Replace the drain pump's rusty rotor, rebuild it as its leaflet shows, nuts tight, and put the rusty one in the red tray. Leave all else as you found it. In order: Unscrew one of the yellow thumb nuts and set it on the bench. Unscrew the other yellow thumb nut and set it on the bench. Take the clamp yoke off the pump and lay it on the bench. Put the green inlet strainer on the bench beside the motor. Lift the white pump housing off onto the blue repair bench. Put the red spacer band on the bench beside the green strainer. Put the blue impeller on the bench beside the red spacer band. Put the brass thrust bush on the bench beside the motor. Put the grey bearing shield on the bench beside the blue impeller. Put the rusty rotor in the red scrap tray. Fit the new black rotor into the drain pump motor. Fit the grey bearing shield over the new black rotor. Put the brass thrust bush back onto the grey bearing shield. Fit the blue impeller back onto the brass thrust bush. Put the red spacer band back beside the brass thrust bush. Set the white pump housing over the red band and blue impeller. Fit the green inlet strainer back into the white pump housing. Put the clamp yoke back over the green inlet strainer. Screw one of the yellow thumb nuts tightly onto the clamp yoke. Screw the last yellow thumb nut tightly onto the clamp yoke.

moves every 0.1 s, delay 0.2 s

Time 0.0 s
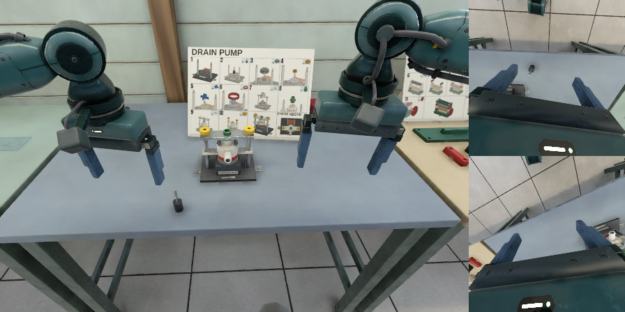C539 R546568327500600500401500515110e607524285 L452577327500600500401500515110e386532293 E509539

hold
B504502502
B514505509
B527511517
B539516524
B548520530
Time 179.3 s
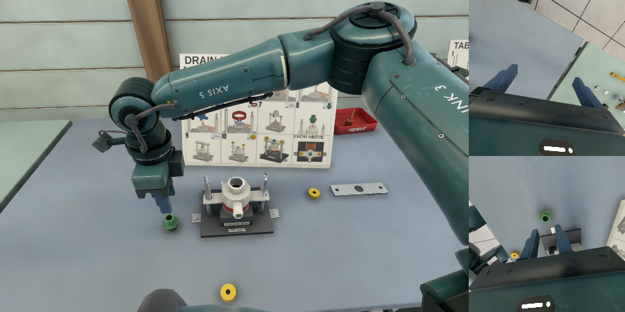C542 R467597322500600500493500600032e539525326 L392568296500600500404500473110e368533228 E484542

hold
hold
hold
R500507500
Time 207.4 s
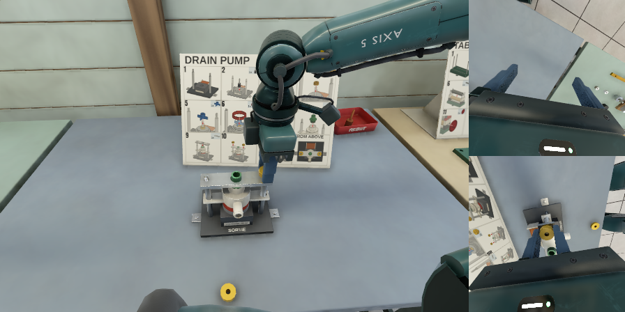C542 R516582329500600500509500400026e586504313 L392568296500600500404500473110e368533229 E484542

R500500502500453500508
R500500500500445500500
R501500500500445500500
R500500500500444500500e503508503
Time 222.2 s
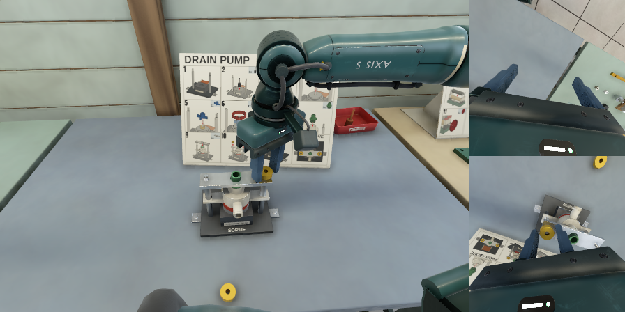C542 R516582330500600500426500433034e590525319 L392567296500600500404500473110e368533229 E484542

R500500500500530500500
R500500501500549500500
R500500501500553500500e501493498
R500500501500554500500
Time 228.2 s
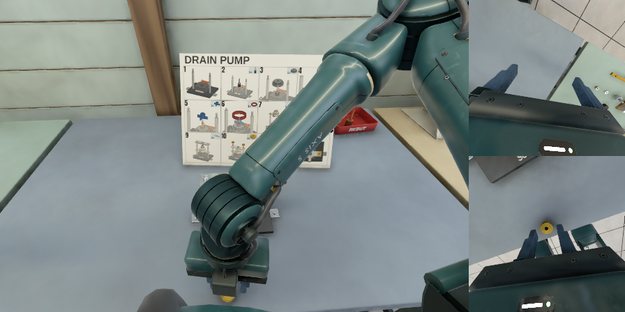C542 R499609288500600500600500491039e552516325 L392568296500600500404500473110e368533229 E484542

R500500501500446501500
R500500500500445501500
R500500500500446501500e499498499
R500500500501445501500
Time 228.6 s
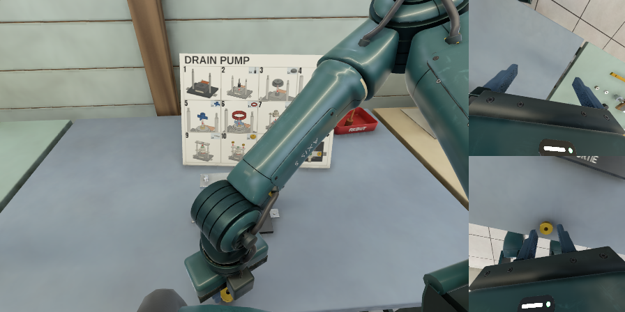C542 R499610288500600500580500560039e551516325 L392568296500600500404500473110e368533229 E484542

R500500500501446501500
R500500500500446500500
R500499501500446500500e499498499
R500500500500446500500
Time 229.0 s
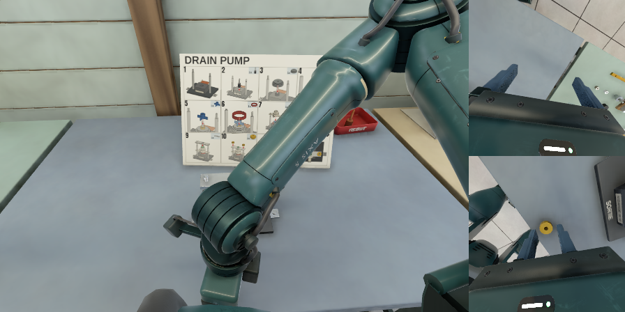C542 R499610288500600500510500599039e551516325 L392568296500600500404500473110e368533229 E484542

R500500500500449501500
R500500500500468501500
R500500500500489500500
R500500500
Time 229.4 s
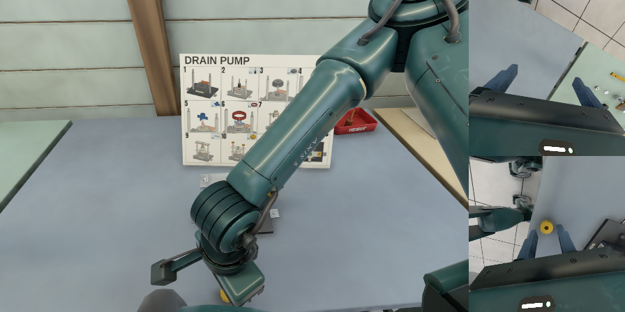C542 R499610288500600500436500577039e551516325 L392568296500600500404500473110e368533228 E484542

hold
R500501500
R500506500
R500511499
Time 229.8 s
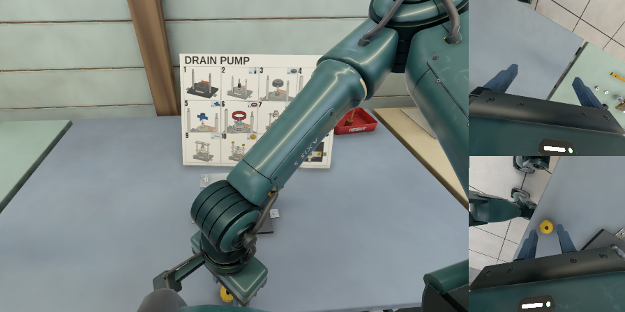C542 R499610288500600500429500570039e551516325 L392568296500600500404500473110e368533228 E484542

R499513499e492506501
R499512499
R500507499
hold
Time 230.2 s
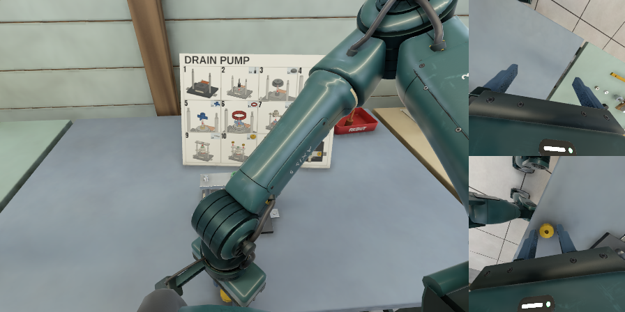C542 R498615288500600500429500570039e549518325 L392568296500600500404500473110e368533228 E484542

R500500500
R500500500500500500461
hold
R500500500
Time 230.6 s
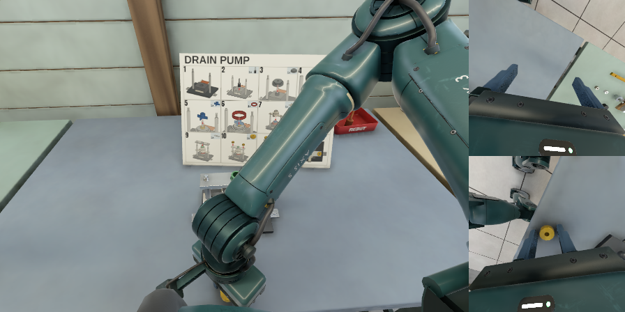C542 R498616288500600500429500570038e548519326 L392567296500600500404500473110e368533228 E484542

hold
hold
hold
R499488504500498500500
R498476508500495500500
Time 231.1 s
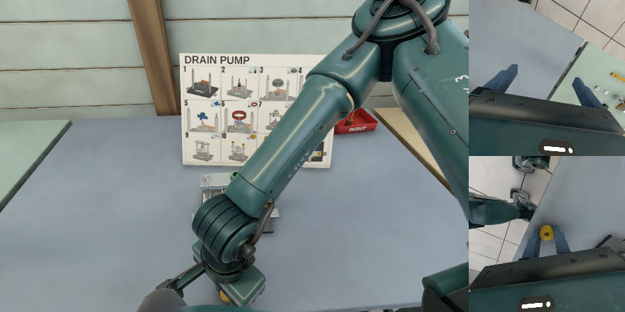C542 R498616288500600500429500570026e548519326 L392567296500600500404500473110e368533229 E484542

R496471514500489500500
R495470519500484500500
R494471523500482500500
R493472525501481500500
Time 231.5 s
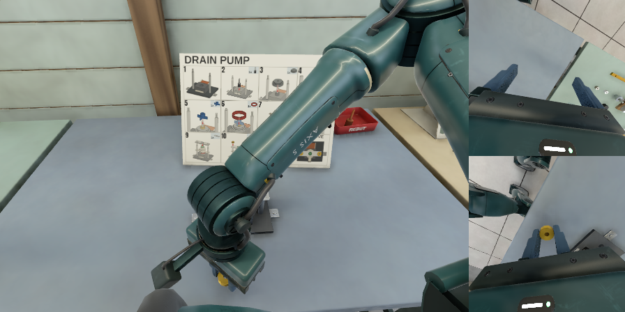C542 R497606292500600500421500561026e553514324 L392567296500600500404500473110e368533229 E484542

R493472526501480500500
R493473526500481500500
R493474527500481500500
R492474528500480500500e506495498
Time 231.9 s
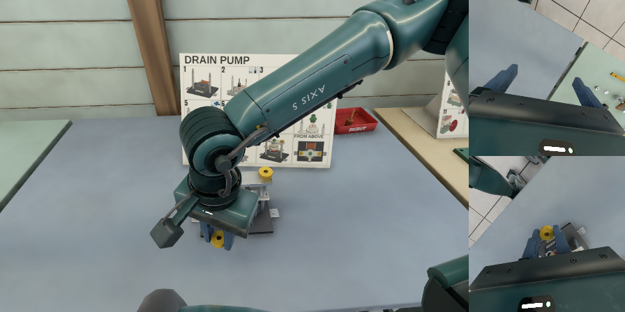C542 R494593303500600500407500536026e560510322 L392567296500600500404500473110e368533229 E484542

R492475528501480500500
R492475528501481500500
R492477529500481500500
R492480530500482500500
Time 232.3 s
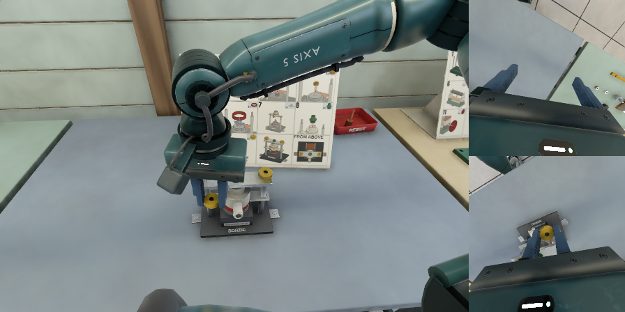C542 R491582315500600500400500508026e563509322 L392568296500600500404500473110e368533228 E484542

R493491525501487500500
R495500518501492500500
R497502509
R499501503500499500500
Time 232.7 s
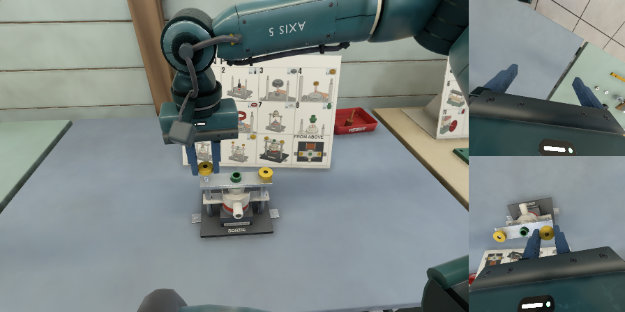C542 R488575326500600500401500485026e562510322 L392568296500600500404500473110e368533228 E484542

hold
hold
R501508499
R501515499
R500515500
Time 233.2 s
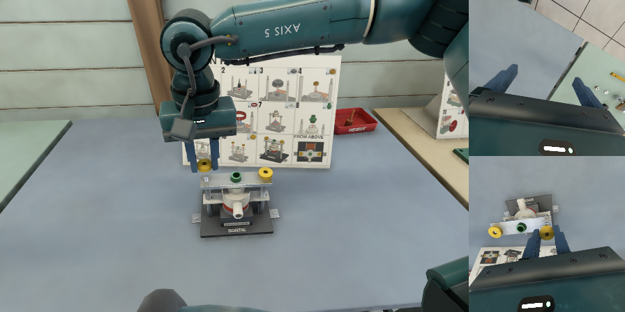C542 R487576328500600500401500483026e561511323 L392568296500600500404500473110e368533228 E484542

R500511500
R500508499
hold
hold
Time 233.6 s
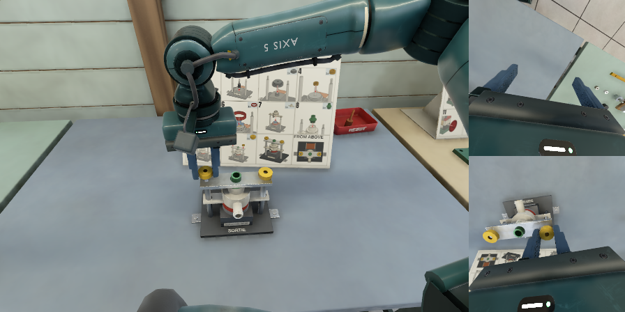C542 R487581328500600500401500483026e561514324 L392568296500600500404500473110e368533229 E484542

R501502501500522500500e499493497
R501502501500543500500
R501502501500551500500
R500502501500552500500e497488495
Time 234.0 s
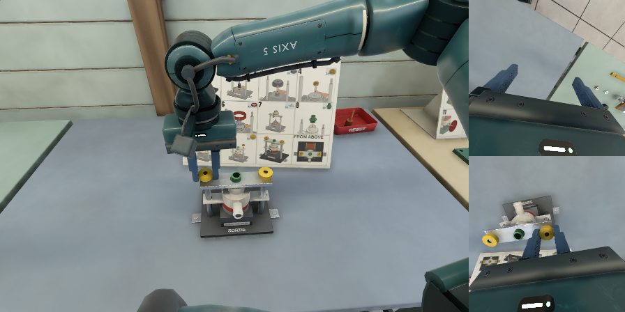C542 R487582328500600500400500495026e561513324 L392568296500600500404500473110e368533229 E484542

R500502501500553500500
R501502501500553500500
R501502501500552500500
R501502501500553499500e494487494
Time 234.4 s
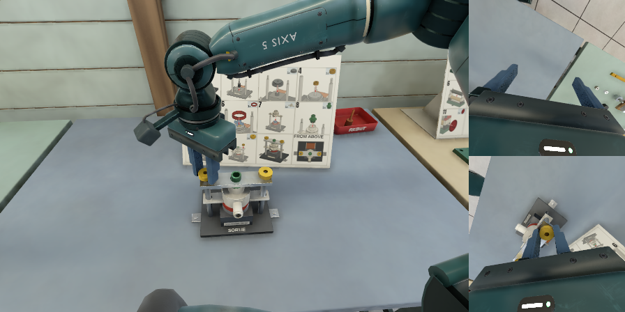C542 R487581328500600500425500566026e560508322 L392568296500600500404500473110e368533229 E484542

R501502501499553499500
R501502501500553500500
R501501501500552500500e493486491
R501501501500552500500
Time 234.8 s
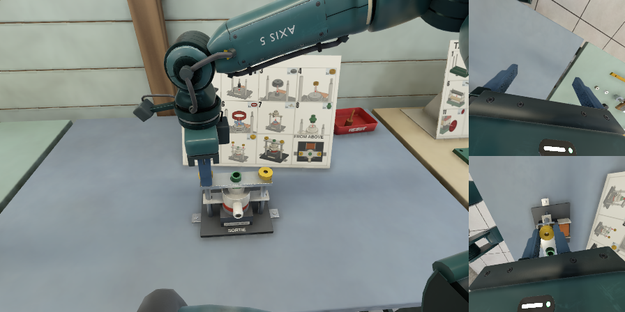C542 R487582328500600500494500600026e558503319 L392568296500600500404500473110e368533229 E484542

R501501501500553500500
R501501501499553500500e490485490
R501501501499552500500
R501501502500553500500e494492494
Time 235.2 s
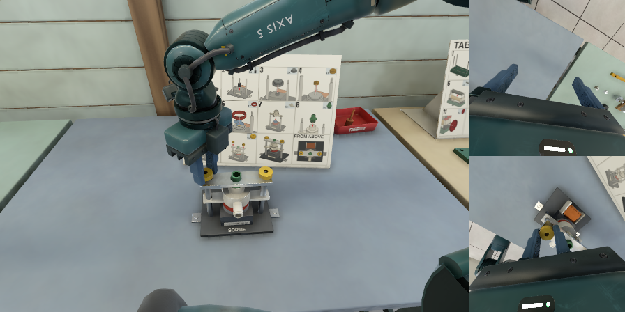C542 R487581327500600500566500575026e555497315 L392567296500600500404500473110e368533229 E484542

R501501502500553500500e497497498
R501501502500552500500e498499499
R501501502499552500500e501502501
R501501502499552500500e500501500
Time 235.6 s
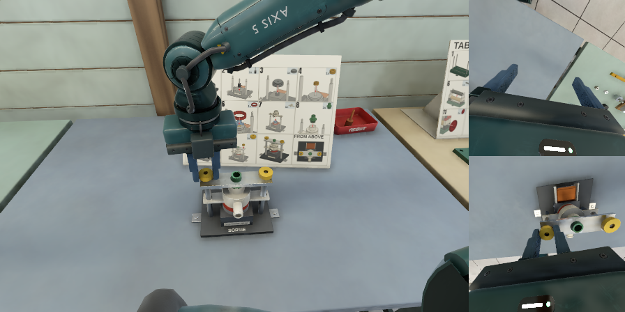C542 R487582327500600500600500507026e552493312 L392568296500600500404500473110e368533229 E484542

R501501502500554500500e499499500
R501501502500553499500
R501501502500552500500
R501501502500548499500
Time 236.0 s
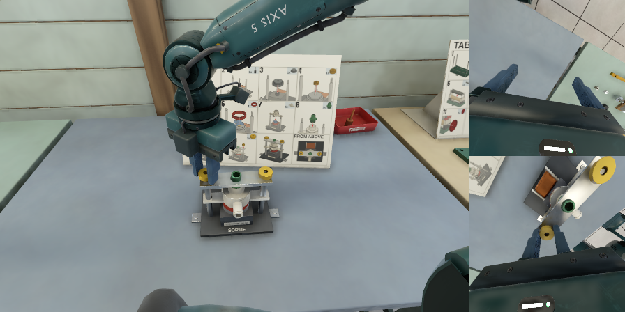C542 R487582327500600500576500435026e552493312 L392568296500600500404500473110e368533229 E484542

R501501502500531499500
hold
hold
hold
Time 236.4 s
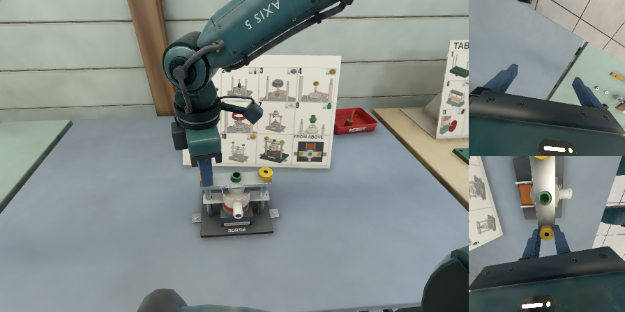C542 R487582327500600500521500402026e548489308 L392568296500600500404500473110e368533229 E484542

R501501502500477500510
R501501501500454500508
R501501501500446500500
R500499500501445500500
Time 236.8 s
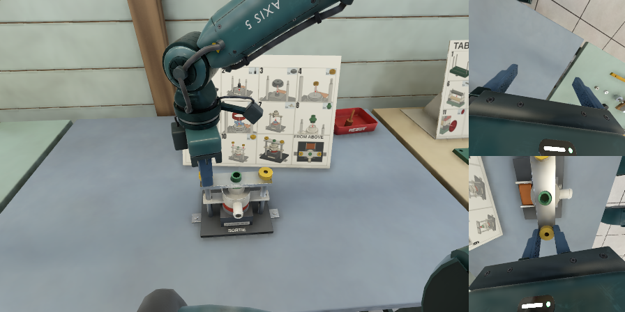C542 R487582328500600500533500406028e549489309 L392568296500600500404500473110e368533229 E484542

R499499500501445500500
R500500500500445500500
R500500500500445500500
R500500500500445500500
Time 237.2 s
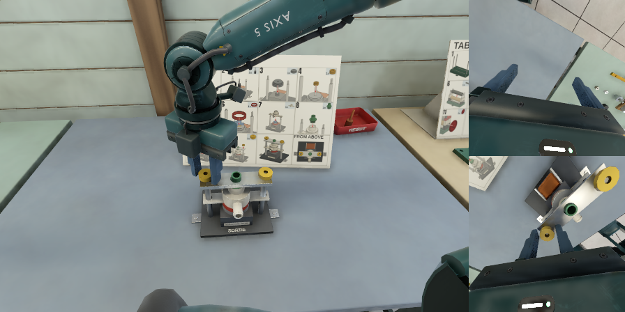C542 R488582328500600500592500460034e554496315 L392568296500600500404500473110e368533228 E484542

R500500500500445500500
R500500500500445500500e505512506
R500500500500445500500
R500500499500445500500
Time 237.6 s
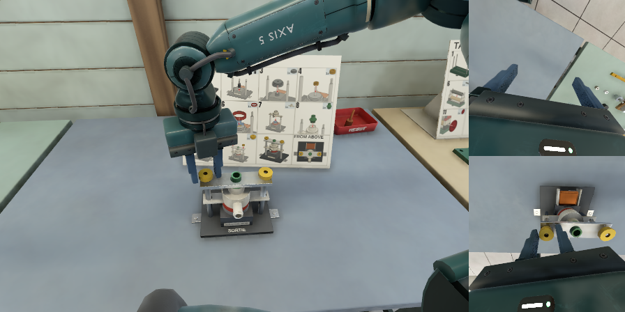C542 R488582328500600500591500541034e558503319 L392568296500600500404500473110e368533228 E484542

R500501500500445501500
R500501500500444501500e504509504
R500500500500444500500
R499499500500445500500
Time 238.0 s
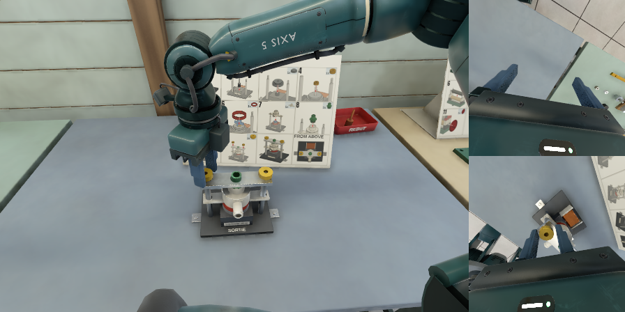C542 R488582328500600500531500595034e560509322 L392568296500600500404500473110e368533228 E484542

R500500500500445500500
R500500500500444500500
R500500499500444500500e502509503
R500500500500445501500
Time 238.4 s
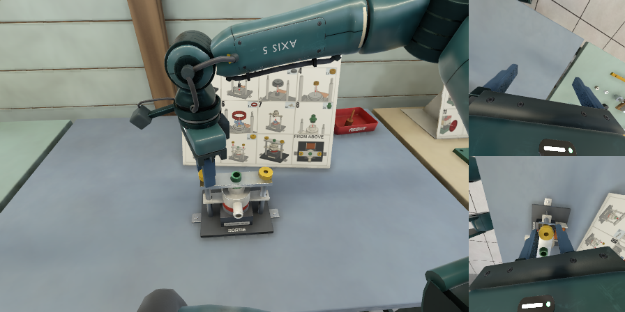C542 R488582328500600500450500587034e561513324 L392568296500600500404500473110e368533228 E484542

R500500500500445501500
R500501500500446500500e501507502
R500501500500446500500
R500500500500444500500
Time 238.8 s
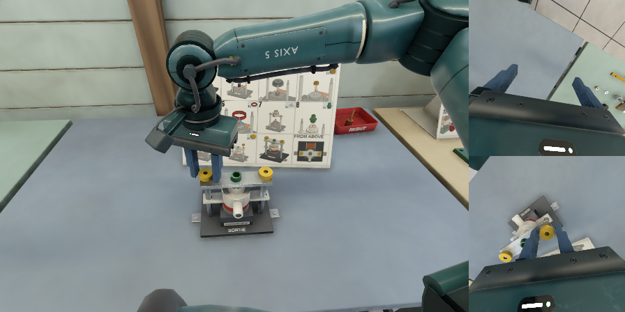C542 R488581328500600500402500520034e562518325 L392568296500600500404500473110e368533228 E484542

R500499500501445500500
R500500500501445500500e500506502
R500500500500445500500
R500500500500451500466
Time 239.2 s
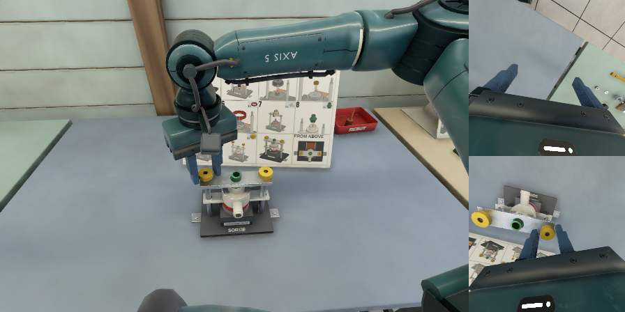C542 R488581328500600500419500442034e562521326 L392567296500600500404500473110e368533228 E484542

R500501500500490500500
R500500500500532500500e499493498
R500500501500552500500
R500500501500556500500
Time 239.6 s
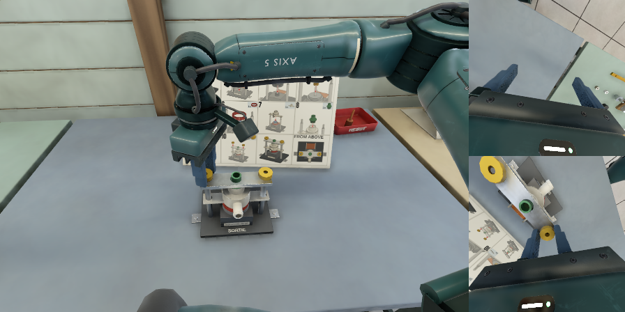C542 R488582327500600500461500408027e562524327 L392568296500600500404500473110e368533228 E484542

R500500501500556500500
R500499501500557499500e498488497
R500499501500557499500
R500499501500556499500
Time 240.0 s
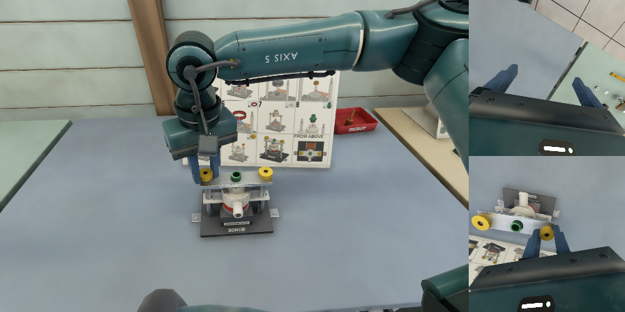C542 R488582327500600500407500463026e562521326 L392567296500600500404500473110e368533229 E484542

R500499501500555500500
R501500501500556500500e498488496
R501500501500555499500
R501500501499556499500
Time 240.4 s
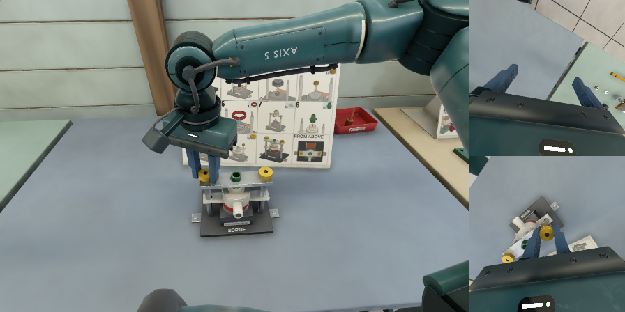C542 R487582327500600500411500545026e562517325 L392567296500600500404500473110e368533229 E484542

R501500501499556500500
R501500501499556500500e497487495
R501499501499555499500
R501499501499556499500
